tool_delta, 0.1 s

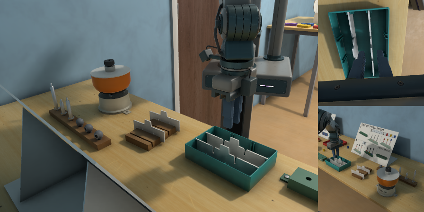R 158 306 550, 0 100 0, 72 1 70, 21. Camera 410, -2 43 90, 100 5 0

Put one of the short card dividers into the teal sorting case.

R548498483499499497500
